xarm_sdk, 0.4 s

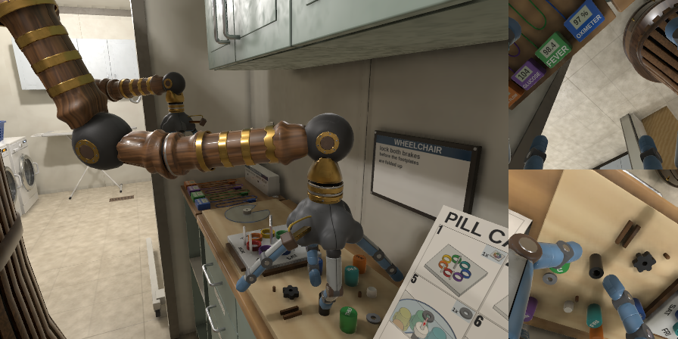R 561 -488 92, -1 2 -100, 35 93 1, 43, tips 0 -31 179, 146 0 157, 0 31 179, -146 0 157. L 483 293 200, 0 0 -100, 0 -100 0, 195, tips 0 110 179, 110 0 179, 0 -110 179, -110 0 179. Base. Camera 242 -894 457, 41 88 -25, 90 -43 -3
right.set_servo_cartesian([561.2, -487.8, 92.0, 179.2, -0.7, 159.2])
right.set_gripper_position(186)
right.move_thumb(0.0, -31.3, 178.6)
right.move_index(146.1, 0.0, 157.2)
right.move_middle(0.0, 31.1, 178.7)
right.move_ring(-146.0, 0.0, 157.3)
left.set_servo_cartesian([483.4, 292.5, 200.2, -180.0, 0.1, 0.0])
left.set_gripper_position(850)
left.move_thumb(0.0, 109.7, 178.8)
left.move_index(109.8, 0.0, 178.8)
left.move_middle(0.0, -109.8, 178.8)
left.move_ring(-109.8, 0.0, 178.8)
base.move(0.0, 0.0, 0.0)

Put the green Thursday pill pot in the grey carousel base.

right.set_servo_cartesian([596.9, -526.8, 80.3, 180.0, 0.0, 152.2])
right.set_gripper_position(187)
right.move_thumb(0.0, -31.8, 178.7)
right.move_index(146.2, 0.0, 157.2)
right.move_middle(0.0, 31.4, 178.8)
right.move_ring(-146.2, 0.0, 157.2)
left.set_servo_cartesian([483.4, 292.1, 200.2, -179.9, 0.1, 0.0])
base.move(-0.1, -0.1, 0.0)
